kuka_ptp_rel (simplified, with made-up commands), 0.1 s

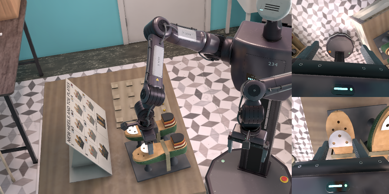R joints -44 139 24 92 -57 32 -1, 519 -367 989, 0 0 -100, -75 -66 0, 61. L joints 130 9 -118 83 -75 42 160, 511 35 1109, 0 0 -100, 0 -100 0, 110. Torso joints 730. Base. Camera 1447 171 2241, -64 -36 -67, -43 90 -8

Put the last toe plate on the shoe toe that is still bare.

R: PTP_REL {A1 -1.19, A2 0.44, A3 -0.19, A4 -1.75, A5 0.58, A6 0.46, A7 -0.71}
R: GRIP(50.2)
